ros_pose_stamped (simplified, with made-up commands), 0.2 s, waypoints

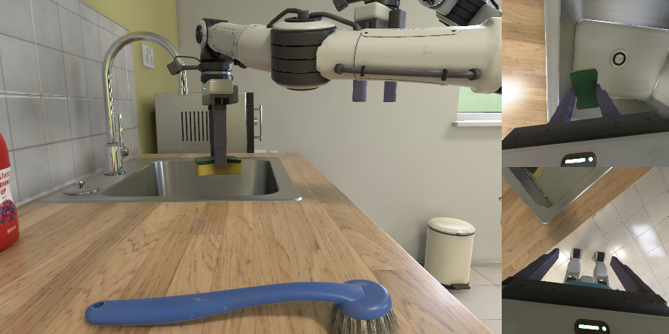R 366 68 1104, 0 0 -100, 0 -100 0, 128. L 613 288 971, -1 0 -100, 86 -50 -1, 47. Camera 50 750 1085, 70 -70 -18, -71 -71 -1
right_pose: {position: {x: 0.3665, y: 0.0684, z: 1.1038}, orientation: {x: -1.000, y: 0.000, z: 0.000, w: 0.000}}
right_gripper: {position: 0.1280}
left_pose: {position: {x: 0.6130, y: 0.2877, z: 0.9713}, orientation: {x: -0.867, y: -0.498, z: 0.003, w: 0.002}}
left_gripper: {position: 0.0475}

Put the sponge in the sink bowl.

left_pose: {position: {x: 0.6295, y: 0.2594, z: 0.9385}, orientation: {x: -0.867, y: -0.498, z: 0.000, w: 0.002}}
left_gripper: {position: 0.0461}
